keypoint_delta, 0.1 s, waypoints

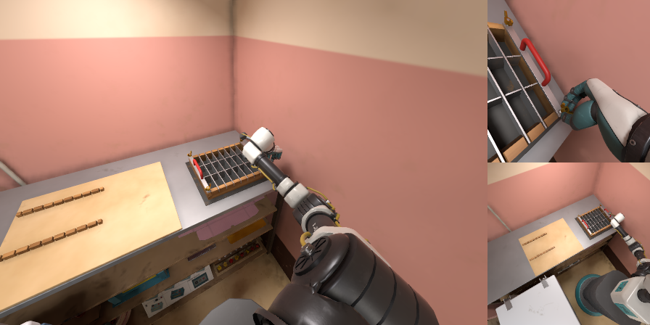R 131 540 653, 4 100 -1, 54 -1 84, 8, tips 15 33 124, 25 56 125, 6 56 125, -10 43 56, -22 42 51. Base. Head -45 38. Camera 630, 1 64 77, 100 -2 0

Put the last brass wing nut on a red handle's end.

R499503500503501507494501493t501510497i498493497m500497499r500499500l500500500 B500500499 E502501
